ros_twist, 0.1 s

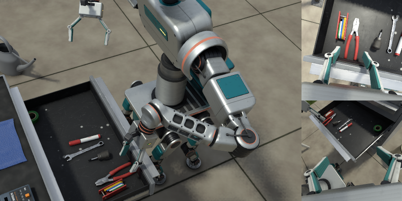R 448 -86 255, 36 58 -73, 84 -54 -1, 144. L 493 433 79, 36 1 -93, 4 -100 0, 74. Camera 897 1176 1398, -36 -56 -75, -88 46 7

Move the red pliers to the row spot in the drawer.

right_twist: {linear: {x: 0.000, y: 0.001, z: 0.000}, angular: {x: 0.00, y: 0.00, z: 0.00}}
right_gripper: {position: 0.144}
left_twist: {linear: {x: 0.063, y: -0.011, z: -0.150}, angular: {x: 0.01, y: 0.00, z: 0.09}}
left_gripper: {position: 0.074}
